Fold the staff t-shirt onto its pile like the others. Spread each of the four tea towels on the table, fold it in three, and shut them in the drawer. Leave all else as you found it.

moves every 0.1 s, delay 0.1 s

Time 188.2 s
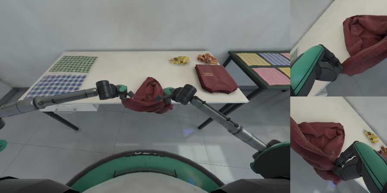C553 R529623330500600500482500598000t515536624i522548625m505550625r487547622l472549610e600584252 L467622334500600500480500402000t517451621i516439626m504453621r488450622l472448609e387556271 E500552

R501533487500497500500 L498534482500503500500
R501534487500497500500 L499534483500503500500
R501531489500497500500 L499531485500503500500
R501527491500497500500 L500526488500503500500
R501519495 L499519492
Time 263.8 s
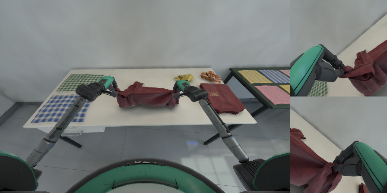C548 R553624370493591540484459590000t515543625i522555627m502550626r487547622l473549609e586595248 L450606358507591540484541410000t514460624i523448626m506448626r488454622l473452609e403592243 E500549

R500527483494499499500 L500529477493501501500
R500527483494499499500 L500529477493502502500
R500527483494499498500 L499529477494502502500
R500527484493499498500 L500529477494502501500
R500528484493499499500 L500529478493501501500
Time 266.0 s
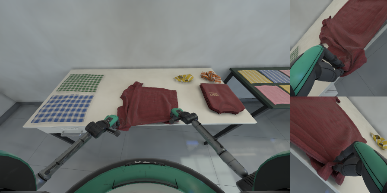C549 R552671343499600506476494597000t515543625i522555627m502550626r487547622l473549609e585597241 L450656321501600505475506403000t514460624i523448626m506448626r488454622l473452609e402591223 E500549

L500499500 E500521
E500527
hold
hold
hold
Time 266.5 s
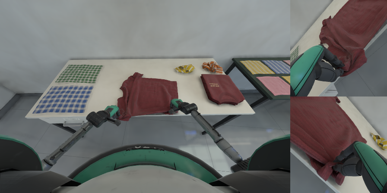C554 R552669344499600506476494597000t515543625i522555627m502550626r487547622l473549609e585595243 L450654322501600505475506403000t514460624i523448626m506448626r488454622l473452609e402589224 E500554

hold
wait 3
R501500500t504535482i497477490m503489494r500501500l499500500
R503501500t502521490i498487494m502498496r500508501l499505501
R504501500t500496498i499505498m501509498r500516501l498518501
R504501500t499480500i499515499m500520500r499521501l499521500
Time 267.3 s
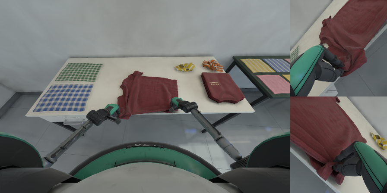C554 R553669344499600506476494597000t516544624i521558627m503553625r487554623l471555610e585595243 L450654322501600505475506403000t514460624i523448626m506448626r488454622l473452609e402589224 E500554

R503501500t499475500i499516499m501517500r500521500l501520499
R503501500t499479500i500513499m501514500r501511499l502510499
R503500500t500492500i500505500l501505499
R503500500t500499500i500501500m500503500
R503500500i500499500
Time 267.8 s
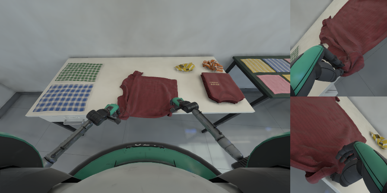C554 R555670344499600506476494597038t515520624i521573625m504573625r488572622l472575609e586595243 L450654322501600505475506403000t514460624i523448626m506448626r488454622l473452609e402589224 E500554

R503501500
R503501500t500501500
R502501500
hold
hold
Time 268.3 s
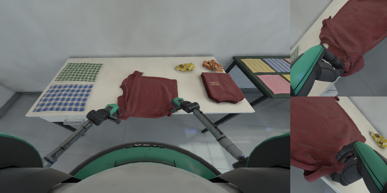C554 R556670345499600506476494597036t515521624i521572625m504573625r488572622l472575609e586594243 L450654322501600505475506403000t514460624i523448626m506448626r488454622l473452609e402589224 E500554

hold
R503497499
R505493498
R510487497
R515483496499500500500
R519478497499499500500
R521476499499497500500
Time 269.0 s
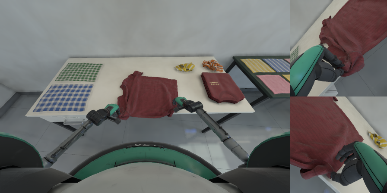C554 R560666343499600505476495597036t515521624i521572625m504573625r488572622l472575609e590592241 L450654322501600505475506403000t514460624i523448626m506448626r488454622l473452609e402589224 E500554

R523475501499495500500
R523475504498493500500
R523475507498492500500
R522475510498492499500
R522476513498492499500
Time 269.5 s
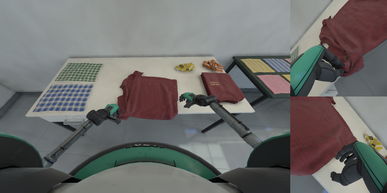C554 R571653345499600503467497594036t515521624i521572625m504573625r488572622l472575609e603583243 L450654322501600505475506403000t514460624i523448626m506448626r488454622l473452609e402589224 E500554

R522477515498492500500
R521479516499493500500
R518482515499494500500
R513487512499495499500
R507491508
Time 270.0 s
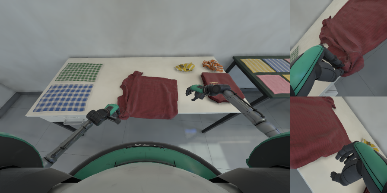C554 R582642352500600501455499589036t515521624i521572625m504573625r488572622l472575609e608576250 L450654322501600505475506403000t514460624i523448626m506448626r488454622l473452609e402589224 E500554

R503496504500499500500
hold
hold
hold
hold
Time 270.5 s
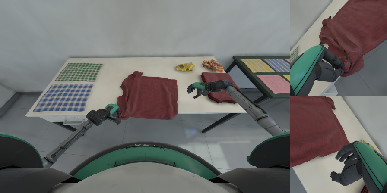C554 R584640354500600500453500588036t515521624i521572625m504573625r488572622l472575609e608575253 L450654322501600505475506403000t514460624i523448626m506448626r488454622l473452609e402589224 E500554

hold
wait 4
L497501498
L494502496
L488503492
L483505489
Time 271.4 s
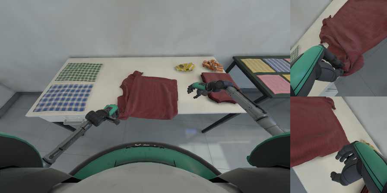C554 R584640354500600500453500588036t515521624i521572625m504573625r488572622l472575609e608575253 L448655321501600506475506403000t514460624i523448626m506448626r488454622l473452609e400587223 E500554

L477506486
L473506486
L471506487
L470506489
L469505491
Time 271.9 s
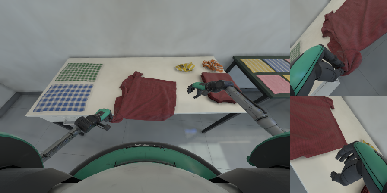C554 R584640354500600500453500588036t515521624i521572625m504573625r488572622l472575609e608575253 L434658314502600506475506403000t514460624i523448626m506448626r488454622l473452609e392579218 E500554

L468504492
L468504493
L469503493
L471502495
L474502497
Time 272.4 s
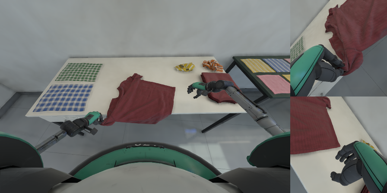C554 R584640354500600500453500588036t515521624i521572625m504573625r488572622l472575609e608575253 L419660311501600506475506403000t514460624i523448626m506448626r488454622l473452609e384569218 E500554

L481501498
L488501499
hold
hold
hold
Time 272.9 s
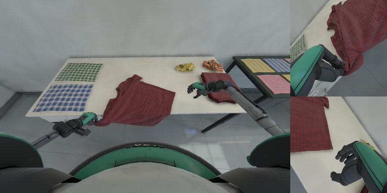C554 R584640354500600500453500588036t515521624i521572625m504573625r488572622l472575609e608575253 L413660310501600505475506403000t514460624i523448626m506448626r488454622l473452609e381566219 E500554

L500499500
hold
hold
hold
hold
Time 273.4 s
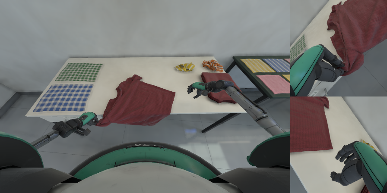C554 R584640354500600500453500588036t515521624i521572625m504573625r488572622l472575609e608575253 L413660310501600505475506403000t514460624i523448626m506448626r488454622l473452609e381565219 E500554

hold
hold
B500500501
L501500501500501500500 B501500503
L502500501 B501499505
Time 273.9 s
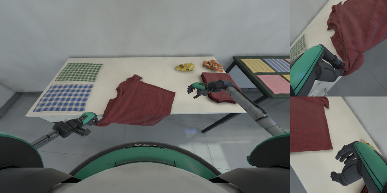C554 R584640354500600501453500588036t515521624i521572625m504573625r488572622l472575609e608575253 L413660310501600505475506403000t514460624i523448626m506448626r488454622l473452609e381565220 E500554

L503500502500501500500 B501499506
R500500500 L504500503500501500500 B501499508
L504499504500502500500 B502499509
L504499504500503500500 B503499511
L505500505500503500500 B503498513
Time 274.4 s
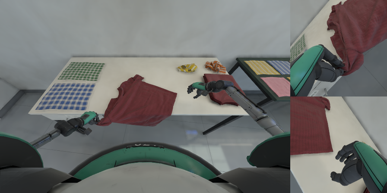C554 R584640354500600501453500588036t515521624i521572625m504573625r488572622l472575609e608575252 L415660312502600505472506404000t514460624i523448626m506448626r488454622l473452609e381566222 E500554

L506500505500503500500 B503498515
L507500505500503500500 B503498516
L508499505500503500500 B504498517
L508500506500503500500 B504498518
L508500507500504500500 B504498520
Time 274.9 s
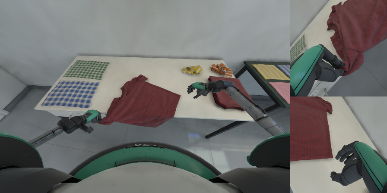C554 R584640354500600501453500588036t515521624i521572625m504573625r488572622l472575609e608575253 L418660315502600506467506406000t514460624i523448626m506448626r488454622l473452609e381567226 E500554

L509500507500504500500 B504498521
L509499507500504500500 B505497522
L511499507500504500500 B505497523
L511499507500505500500 B505497524
L511500507500505500500 B505497524
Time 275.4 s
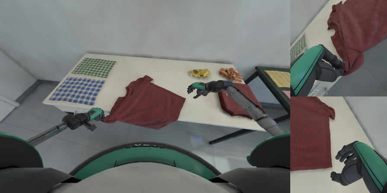C554 R584640354500600500453500588036t515521624i521572625m504573625r488572622l472575609e608575251 L423660318502600505460506408000t514460624i523448626m506448626r488454622l473452609e381568230 E500554

L511500507500505500500 B505497524
L512500507499505499500 B505497525
L512499507500505500500 B506497526
L512499507500505500500 B506497526
L513500506500505500500 B506497526
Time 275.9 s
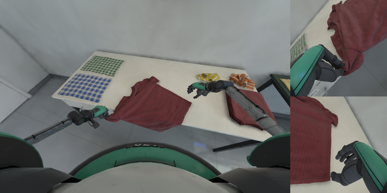C554 R584640354500600501453500588036t515521624i521572625m504573625r488572622l472575609e608575253 L430660322502600505452506413000t514460624i523448626m506448626r488454622l473452609e382570236 E500554

L512500506500505500500 B505497526
L513500505500505500500 B505497527
L513499506500505500500 B505497526
L513499505500505500500 B506497525
L512499505500505500500 B506497525
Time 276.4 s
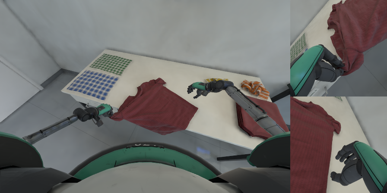C554 R584640354500600500453500588036t515521624i521572625m504573625r488572622l472575609e608575252 L436660325503600505445505417000t514460624i523448626m506448626r488454622l473452609e384571240 E500554

L512500505500504500500 B505497525
L512500505500504500500 B505497524
L512499504500504500500 B505497522
L511499503500504500500 B505497522
L511500503500504500500 B504497521
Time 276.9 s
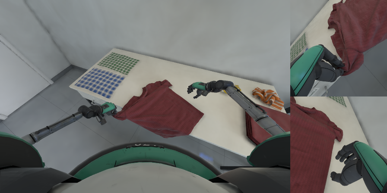C554 R584640354500600500453500588036t515521624i521572625m504573625r488572622l472575609e608575252 L442660327503600504439505421000t514460624i523448626m506448626r488454622l473452609e386574244 E500554

L510500503500504500500 B504498520
L509499503500504500500 B504498518
L508499502500503499500 B504498517
L508500502500503499500 B503498516
L508500502500503500500 B503498514
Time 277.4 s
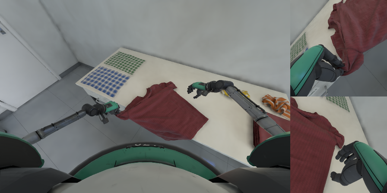C554 R584640354500600500453500588036t515521624i521572625m504573625r488572622l472575609e608575252 L447660329504600504433506426000t514460624i523448626m506448626r488454622l473452609e388575246 E500554

L507500502 B503498513
L505499501500502500500 B502499511
L505499501500502500500 B502499510
L503499501500502500500 B501499508
L503500500 B501499506
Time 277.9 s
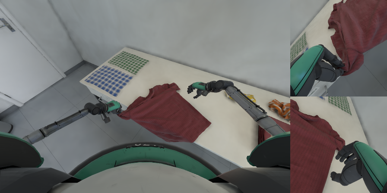C554 R584640354500600500453500588036t515521624i521572625m504573625r488572622l472575609e608575253 L450660330504600504431506428000t514460624i523448626m506448626r488454622l473452609e389576248 E500554

L502500501500501500500 B501500504
hold
L500500500
hold
hold
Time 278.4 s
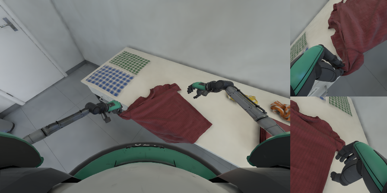C554 R584640354500600500453500588036t515521624i521572625m504573625r488572622l472575609e608575252 L451661330504600504430506429000t514460624i523448626m506448626r488454622l473452609e390577248 E500554

hold
hold
R500499500 L500499500
Re502503500 Le498502500
Re503505499 Le497504499
Re503507499 Le496507499
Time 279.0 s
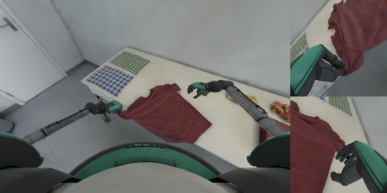C554 R584639354500600501453500588036t515521624i521572625m504573625r488572622l472575609e608575252 L451660330504600504430506429000t514460624i523448626m506448626r488454622l473452609e389577248 E500554

Re504507499 Le495506499
Re505508499 Le495507499
Re505509499 Le494508499
Re506510499 Le493509499
Re506512499 L500498500e493510499
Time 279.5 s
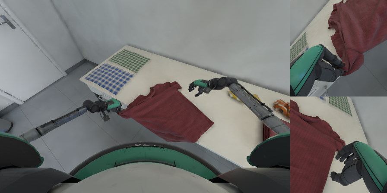C554 R584633354500600501453500588036t515521624i521572625m504573625r488572622l472575609e610573252 L451653329504600504430506429000t514460624i523448626m506448626r488454622l473452609e386574248 E500554

Re507513499 Le492511499
R500498499e507513500 Le492512500
Re507514500 Le492512500
Re507514500 Le492512501
Re507514501 Le492511501
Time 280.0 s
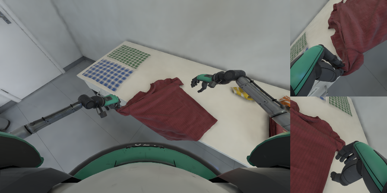C555 R584622352500600501453500588036t515521624i521572625m504573625r488572622l472575609e614569250 L451642328504600504430506429000t514460624i523448626m506448626r488454622l473452609e383569246 E500554

Re507513501 Le492511501
Re506513502 L500498501e493511502
Re506513502 Le493511502
Re506514502 Le493511502
Re506514502 Le493510502
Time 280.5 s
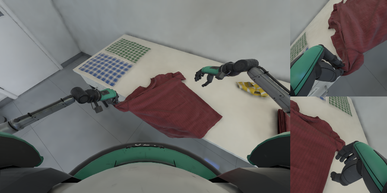C556 R584610350500600501453499588036t515521624i521572625m504573625r488572622l472575609e616563248 L451631326504600504430506429000t514460624i523448626m506448626r488454622l473452609e380562244 E500554

Re505513502 L500500500e493510503
R500500500e505513502 Le494509503
Re505513503 Le494509503
Re505513503 Le494509503
R500500500e505513503 Le494508503
